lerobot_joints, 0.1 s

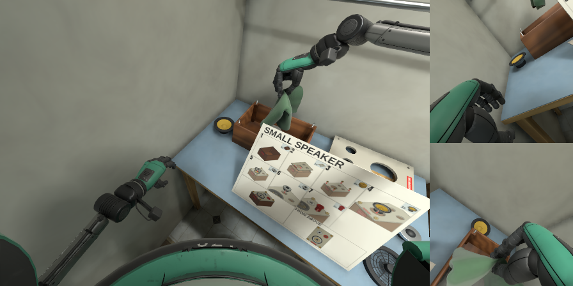R joints 105 54 -109 83 117 -51 -33, 564 -239 302, 0 -1 -100, 62 79 -1, 2, tips 14 32 125, 26 47 125, 8 51 126, -10 43 56, -22 42 51. L joints -31 32 -8 124 19 -23 3, 367 166 85, 39 -15 -91, -84 35 -42, 46, tips 15 -17 124, 21 -77 125, 4 -77 125, -13 -77 121, -27 -79 109. Torso joints 354. Base. Head 0 50. Camera 89 -11 627, 62 1 -79, 0 -100 -1
{"right_j1.pos": 105.0, "right_j2.pos": 54.2, "right_j3.pos": -108.7, "right_j4.pos": 83.0, "right_j5.pos": 117.1, "right_j6.pos": -50.9, "right_j7.pos": -32.6, "right_grip.pos": 2, "right_thumb_x.pos": 13.6, "right_thumb_y.pos": 32.2, "right_thumb_z.pos": 125.4, "right_index_x.pos": 26.2, "right_index_y.pos": 47.0, "right_index_z.pos": 124.7, "right_middle_x.pos": 7.9, "right_middle_y.pos": 51.5, "right_middle_z.pos": 125.7, "right_ring_x.pos": -9.9, "right_ring_y.pos": 42.8, "right_ring_z.pos": 56.0, "right_little_x.pos": -21.8, "right_little_y.pos": 41.8, "right_little_z.pos": 50.7, "left_j1.pos": -30.8, "left_j2.pos": 31.7, "left_j3.pos": -8.0, "left_j4.pos": 124.3, "left_j5.pos": 18.7, "left_j6.pos": -23.3, "left_j7.pos": 2.8, "left_grip.pos": 47, "left_thumb_x.pos": 15.2, "left_thumb_y.pos": -16.8, "left_thumb_z.pos": 124.2, "left_index_x.pos": 21.1, "left_index_y.pos": -77.3, "left_index_z.pos": 124.9, "left_middle_x.pos": 3.9, "left_middle_y.pos": -77.2, "left_middle_z.pos": 125.5, "left_ring_x.pos": -12.6, "left_ring_y.pos": -77.2, "left_ring_z.pos": 121.5, "left_little_x.pos": -27.3, "left_little_y.pos": -79.3, "left_little_z.pos": 109.4, "t1.pos": 353.7, "forward.pos": 0.0, "left.pos": 0.0, "turn_left.pos": 0.0, "pan.pos": -0.1, "tilt.pos": 50.0}

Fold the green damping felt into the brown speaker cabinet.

{"right_j1.pos": 104.3, "right_j2.pos": 59.6, "right_j3.pos": -107.6, "right_j4.pos": 84.2, "right_j5.pos": 117.7, "right_j6.pos": -53.3, "right_j7.pos": -37.3, "right_grip.pos": 0, "right_thumb_x.pos": 18.5, "right_thumb_y.pos": 66.7, "right_thumb_z.pos": 111.2, "right_index_x.pos": 18.8, "right_index_y.pos": 34.4, "right_index_z.pos": 118.7, "right_middle_x.pos": 4.4, "right_middle_y.pos": 36.4, "right_middle_z.pos": 117.2, "right_ring_x.pos": -10.0, "right_ring_y.pos": 43.0, "right_ring_z.pos": 55.9, "right_little_x.pos": -21.4, "right_little_y.pos": 41.8, "right_little_z.pos": 50.6, "left_j1.pos": -30.8, "left_j2.pos": 31.7, "left_j3.pos": -8.0, "left_j4.pos": 124.2, "left_j5.pos": 18.7, "left_j6.pos": -23.3, "left_j7.pos": 2.8, "left_grip.pos": 48, "left_thumb_x.pos": 15.2, "left_thumb_y.pos": -16.6, "left_thumb_z.pos": 124.2, "left_index_x.pos": 21.2, "left_index_y.pos": -78.0, "left_index_z.pos": 125.7, "left_middle_x.pos": 4.4, "left_middle_y.pos": -77.6, "left_middle_z.pos": 125.4, "left_ring_x.pos": -12.6, "left_ring_y.pos": -77.3, "left_ring_z.pos": 121.4, "left_little_x.pos": -27.8, "left_little_y.pos": -79.0, "left_little_z.pos": 109.0, "t1.pos": 354.3, "forward.pos": 0.1, "left.pos": 0.0, "turn_left.pos": 0.0, "pan.pos": -0.1, "tilt.pos": 49.9}
